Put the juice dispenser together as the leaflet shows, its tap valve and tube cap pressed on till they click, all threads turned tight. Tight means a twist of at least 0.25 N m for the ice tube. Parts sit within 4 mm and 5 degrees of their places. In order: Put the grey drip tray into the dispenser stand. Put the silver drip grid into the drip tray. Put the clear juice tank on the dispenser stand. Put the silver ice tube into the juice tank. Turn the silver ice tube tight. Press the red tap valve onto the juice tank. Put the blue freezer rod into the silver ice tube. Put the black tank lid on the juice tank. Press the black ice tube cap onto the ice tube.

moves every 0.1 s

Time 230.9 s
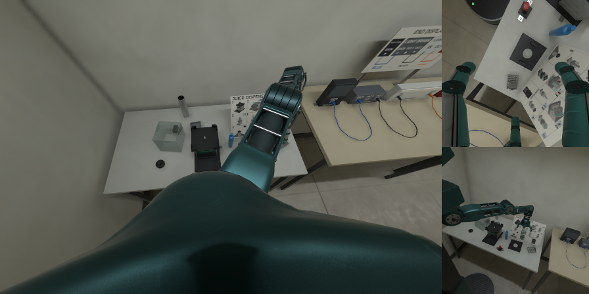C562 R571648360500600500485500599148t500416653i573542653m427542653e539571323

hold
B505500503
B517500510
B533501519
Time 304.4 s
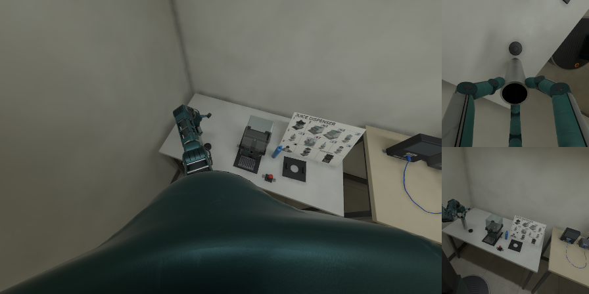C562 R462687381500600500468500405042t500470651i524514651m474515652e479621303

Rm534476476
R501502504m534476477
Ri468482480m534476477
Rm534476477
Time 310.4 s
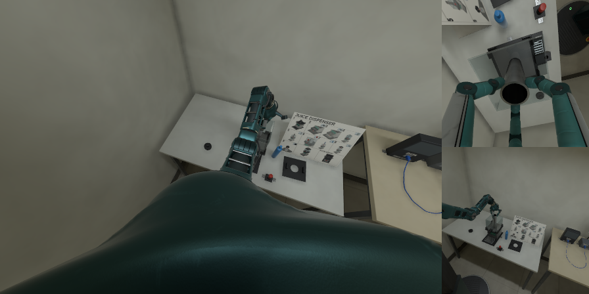C562 R557665378500600500405500468042t500470651i524514651m474515652e520615309

R501500500500542500500t499529486m533475476
R501500500500542500500t499528486i471484482m533475476
R501500499500533499500i470483482m533475476
R501500499500518499500i470483482m533475476
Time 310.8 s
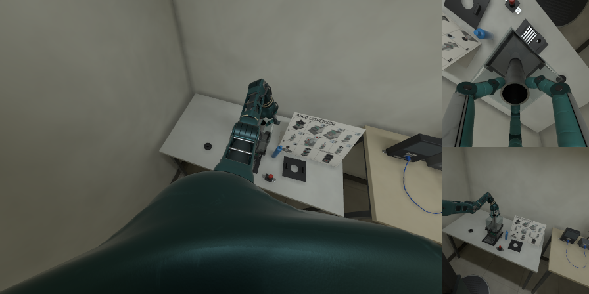C562 R557665378501600501402501518042t500470651i524514651m474515652e520604318

Ri470484482m533475476
Rt499529486m533475476
Rt499529486m533475476
R501499499500500500500m533475476
Rm533475476
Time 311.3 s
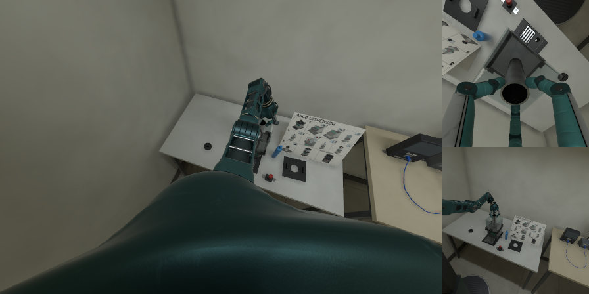C562 R557665378501600500402501521042t500470651i524514651m474515652e520602318

Rt499529486i471484483m533474476
Rt499529486i471484483m533474476
R501500499500499500500t500518492i481490491m522484488
R501500499500497501500t500503499i496498499m504497499
R502501499500496501500t500499500i501500500m499500500
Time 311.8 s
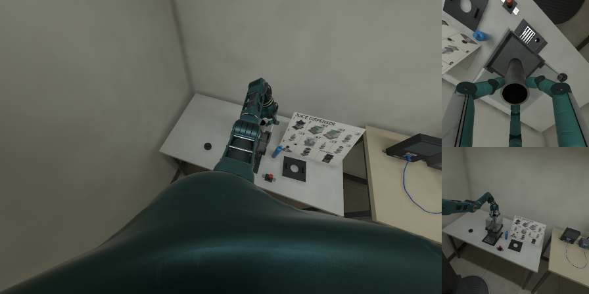C562 R557665378500600500402500519045t500469651i525515652m472516652e520602319

R502501499500496501500t500499500
R502501500499489503500t500498500i501501500m499500500
R501502501497471507500t500497500i501501500m499500500
R502502502495455511500t500493500i507504500m496502500
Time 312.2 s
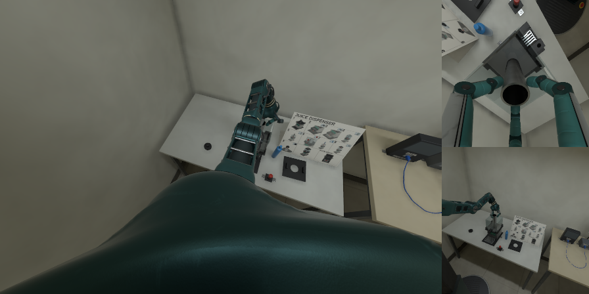C562 R557665378494600496401493492050t500467651i527516652m470517652e521604317

R502501502495448512500t500495501i507504500m495503500
R502500503496446513500t500496501i505503500
R501501503496446513500m498501500
R501500504497455511500
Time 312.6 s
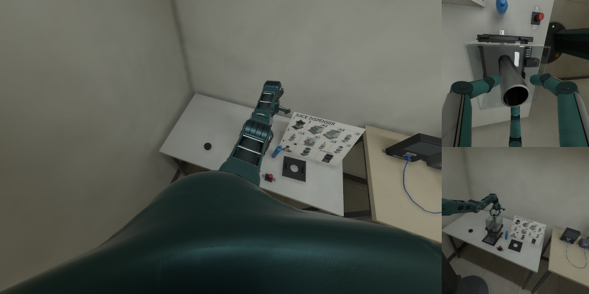C562 R557666379484597479435474428061t500462652i533519652m466520652e528600317

R500500503499474506500m501500500
hold
R500500500
hold
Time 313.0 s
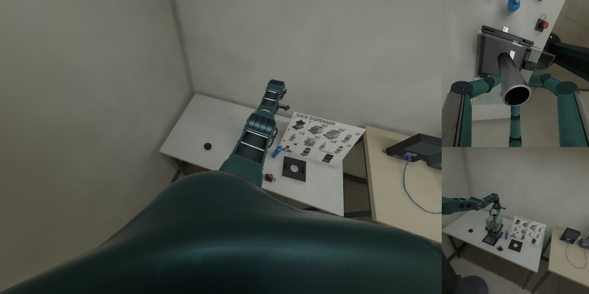C562 R557666379484596477447472420061t500462652i533519652m466519652e530595319

Rt500504500i497498500m504498500
R500500500500501500500t500505500i496498500
R500500501500502500500t500505500m504498500
R500500501500502500500t500505500i496498500m504498500
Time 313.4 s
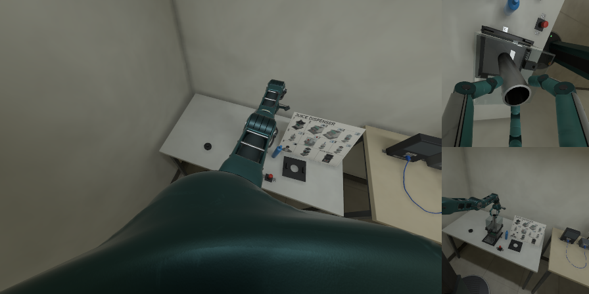C562 R557666379484596477445472421052t500467652i530517652m470517652e530595319

R500500500500509500500t500504500i496498500m504498500
R501500499500526500500m501500500
R501500498500543500500t500508497i491495497m510494496
R501500497500555501500t500518493i479488491m522487490
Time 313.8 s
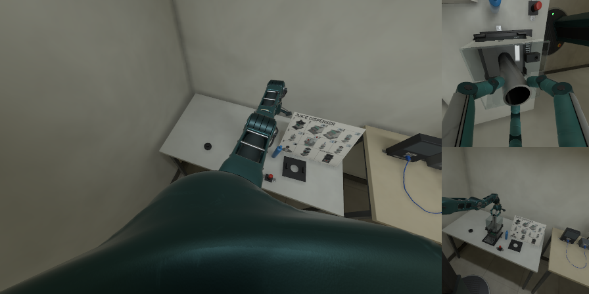C562 R557666379476596486418472451046t500470652i527516652m472516652e530594319

R501500497500560501500t500523490i473484486m529483485
R500499497500561500500t500520491i475486487m526485487
R499499497499561500500t500518492i477487488m524486488
R499499497500561500500t500517493i478487489m523487489
